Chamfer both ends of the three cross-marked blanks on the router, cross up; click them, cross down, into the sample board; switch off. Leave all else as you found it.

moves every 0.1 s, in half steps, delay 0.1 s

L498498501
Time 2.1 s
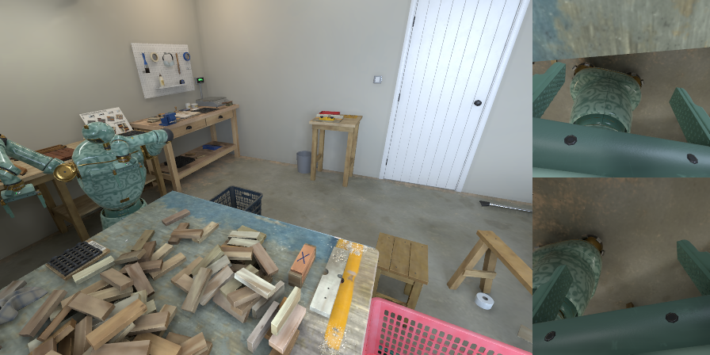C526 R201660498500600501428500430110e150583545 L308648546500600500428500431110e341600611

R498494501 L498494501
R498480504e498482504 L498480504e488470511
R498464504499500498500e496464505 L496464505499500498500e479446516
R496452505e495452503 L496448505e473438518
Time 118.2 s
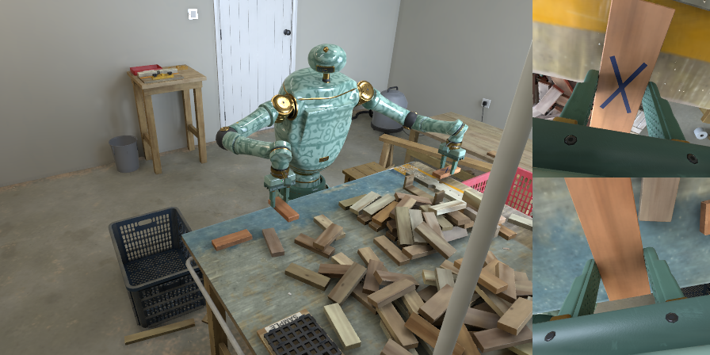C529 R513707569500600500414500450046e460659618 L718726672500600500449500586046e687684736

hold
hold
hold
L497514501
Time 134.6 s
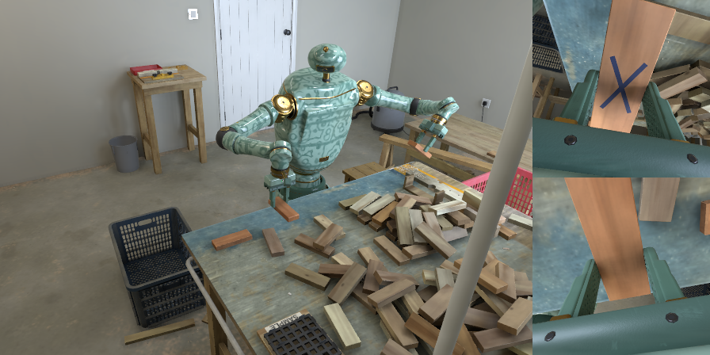C529 R513707569500600500414500450046e460659618 L674690658449581471550501413046e693668742

hold
B498500501
B494499501
B489498502
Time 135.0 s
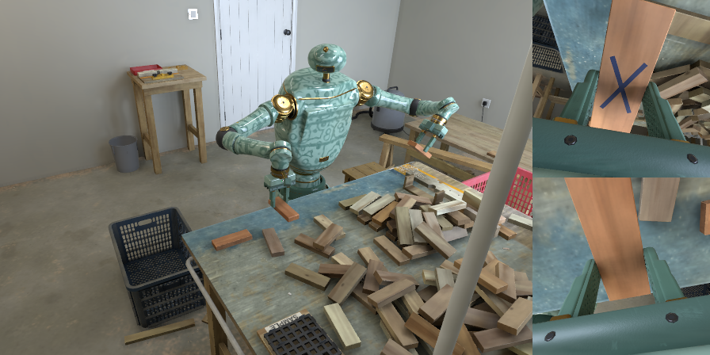C529 R513707569500600500414500449046e460659618 L674690658449581471550501413046e693669742

B484497504
B479496505
B474495506
B469495507
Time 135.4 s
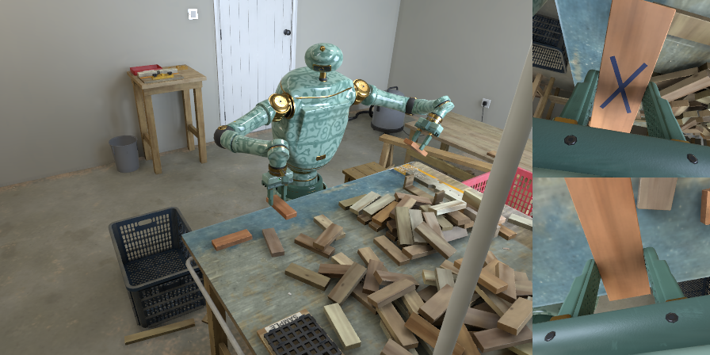C529 R510707574500600500414500449046e457659622 L671690664449581471551501414046e689669749

B464494508
B460493510
B456492511
B451491511
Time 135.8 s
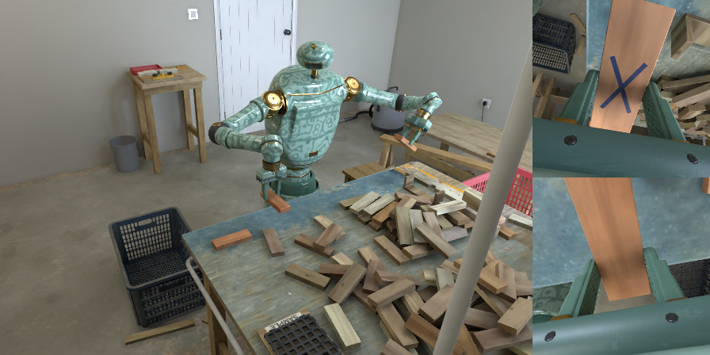C529 R504707584500600500415500447046e450659631 L663690679450581470553501415046e678669763

B448491512
B444490513
B441489514
B438488515
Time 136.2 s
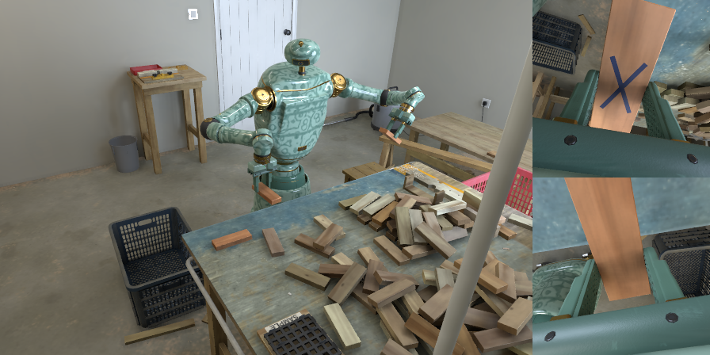C529 R495707600500600500417500444046e439659645 L650690700451581468556501417046e662669785

B434488515
B432488515
B431487516
B429487517
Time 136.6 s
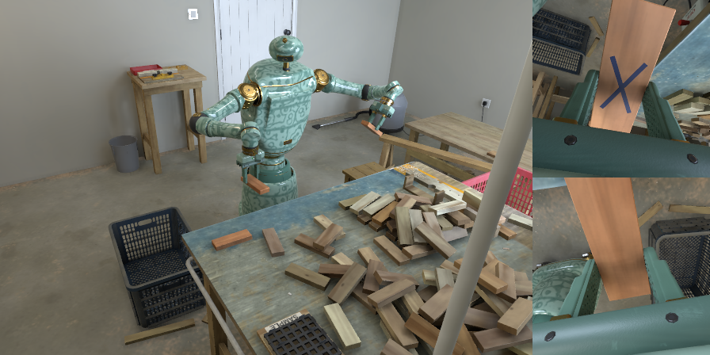C529 R482707619500600500420500440046e424659661 L632690725452581466560501420046e641669811

B427487517
B426486517
B426486517
B425486518
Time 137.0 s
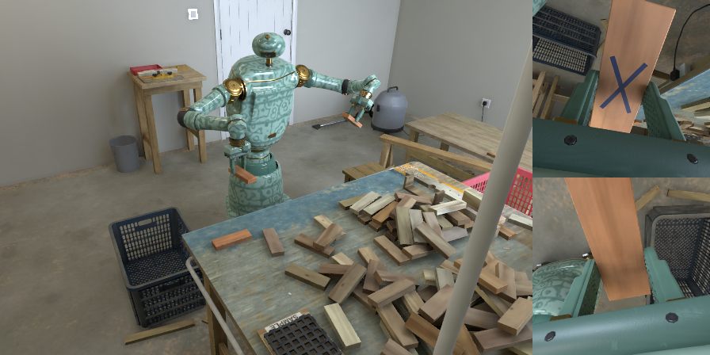C529 R467707639500600500423500436046e407659678 L612690753454581463564501423046e616669839

B425486518
B424486518
B426486517
B427486517
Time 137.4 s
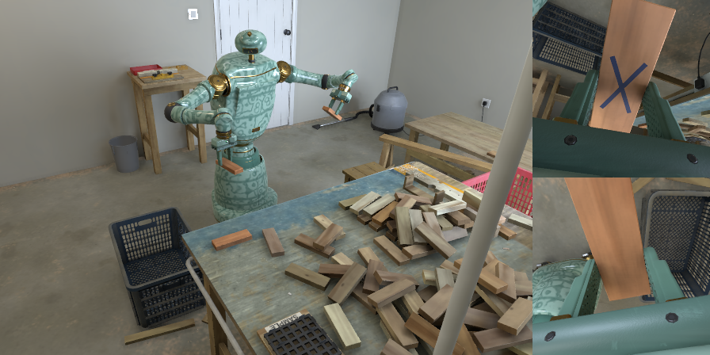C529 R450707659500600500427500432046e388659695 L589690781456581461568501426046e589669867

B428487517
B430487516
B432487515
B434488515
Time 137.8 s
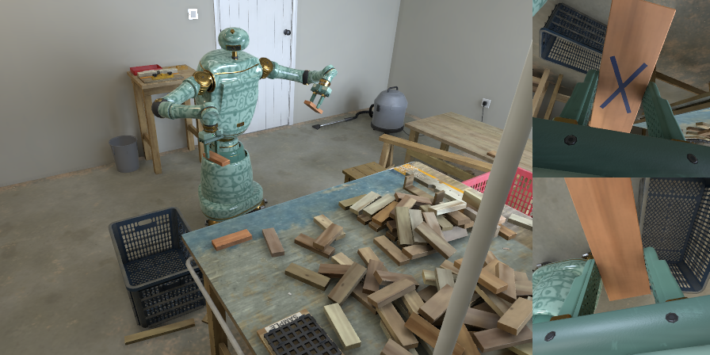C529 R433707678500600500430500428046e369659711 L565690806458581459571501430046e561669892

B437489515
B440489514
B443490513
B446490513
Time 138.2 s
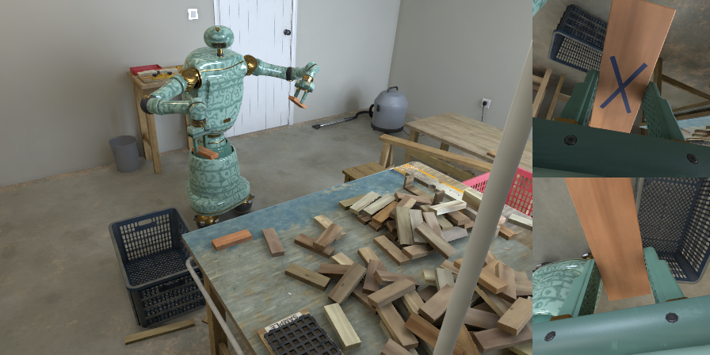C529 R418707693500600500433500425046e352659723 L544690827460581457574501433046e536669913

B450491512
B454492511
B459493509
B463493508
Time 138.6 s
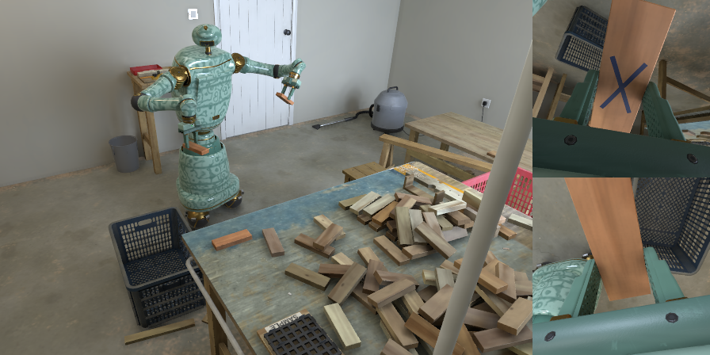C529 R405707705500600500436500423046e338659733 L526690844461581455577501436046e515669929

B468494508
B472495507
B477496505
B482497504
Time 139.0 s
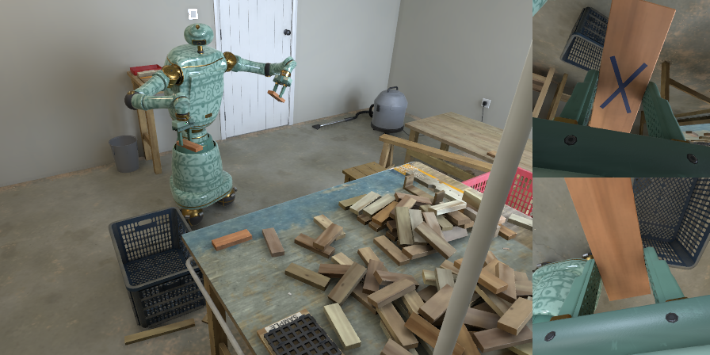C529 R396707713500600500438500422046e329659739 L514690854463581455578501437046e501669939

B488498503
B493499502
B497499501
B498498500
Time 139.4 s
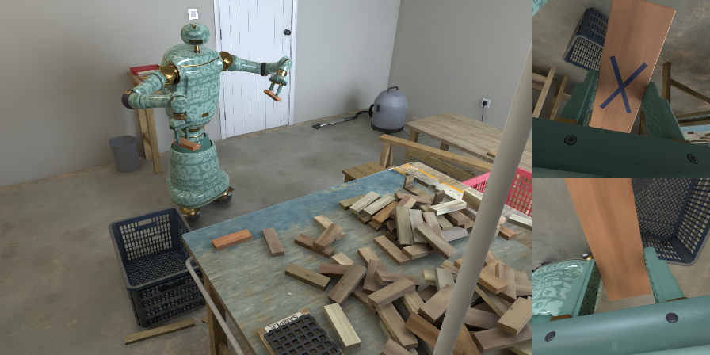C529 R392707716500600500439500421046e325659741 L509690858463581454579501438046e496669943

B497496501
B496493502
B494490503
B491487503
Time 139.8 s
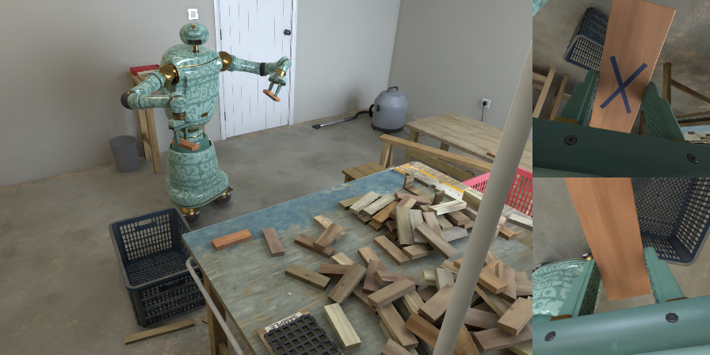C529 R391707715500600500439500421046e323659741 L507690858463581454579501438046e493669943

B489485504
B488482505
B486479506
B484477506
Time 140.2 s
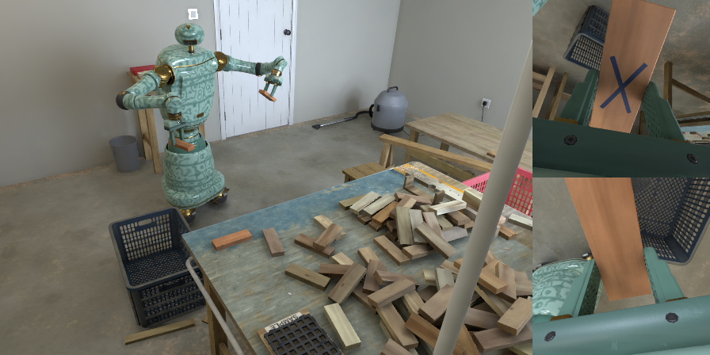C529 R385707713500600500440500420046e318659738 L500690857464581454579501439046e485669942

B482474507
B480472508
B479470508
B478467508
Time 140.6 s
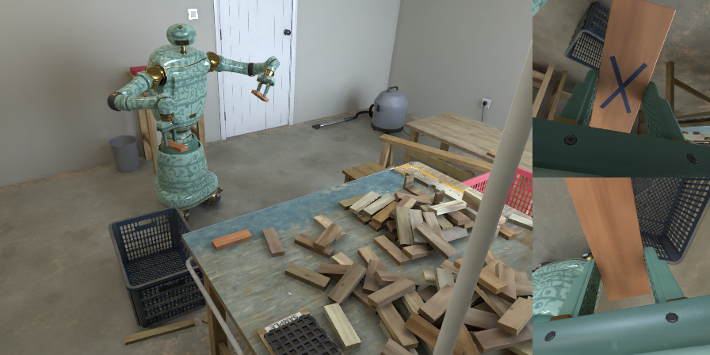C529 R376707709500600500441500419046e308659733 L488690856464581453581501441046e471669940

B476465509
B474463510
B473461511
B473460511
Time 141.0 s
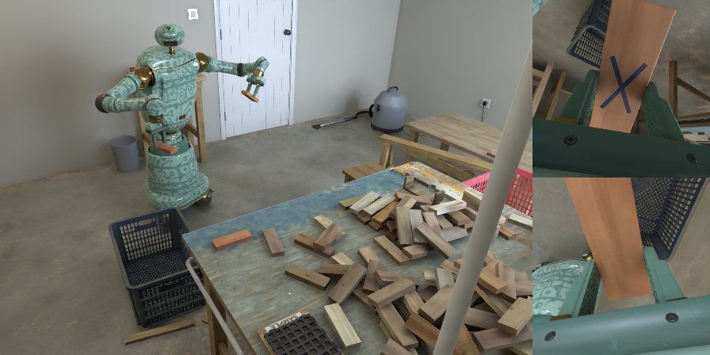C529 R364707704500600500444500417046e295659726 L471690854466581452582501443046e452669938

B472458511
B470456512
B469455513
B468454512
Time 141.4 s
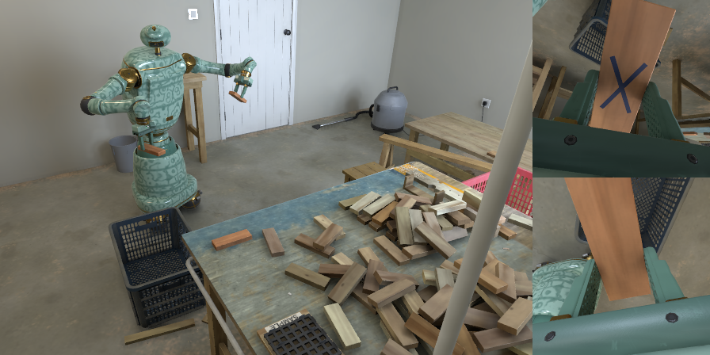C529 R349708697500600500446500416046e280659717 L452690850467581451584501446046e430669934

B468453512
B467451513
B466451514
B466450514
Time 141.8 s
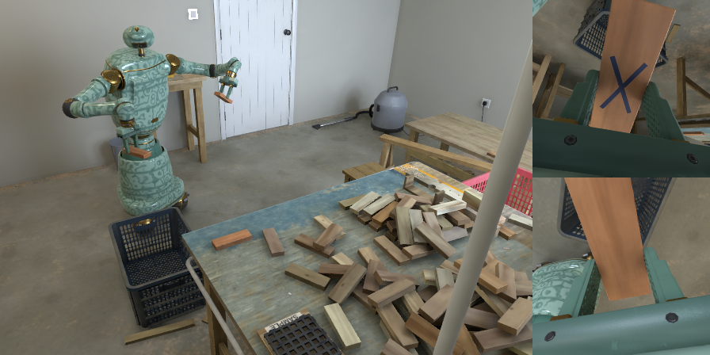C529 R333707689500600500450500414046e262659706 L429690846469581450586501449046e404669928

B466450513
B465449513
B465449514
B466449514
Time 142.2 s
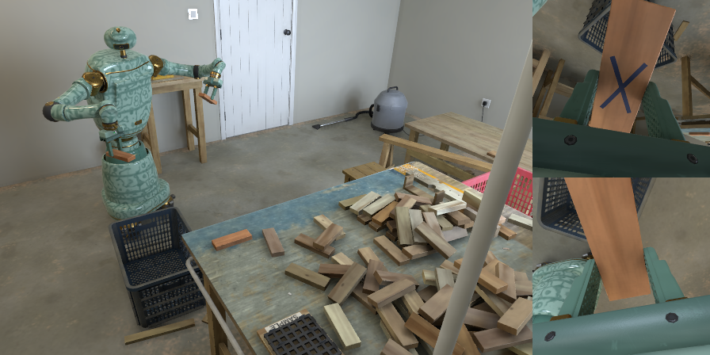C529 R315708680500600500453500412046e245659694 L406690840471581449588501453046e378669922

B466449514
B465450514
B466450513
B467451513
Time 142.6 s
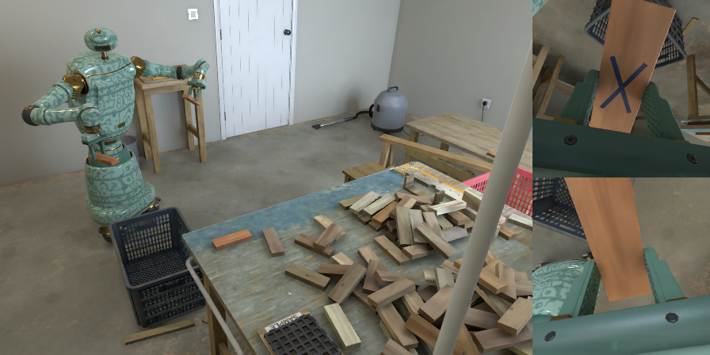C529 R299708670500600500457500410046e228659681 L382690834473581447590501456046e351669914

B467451513
B467453513
B468453513
B469455512
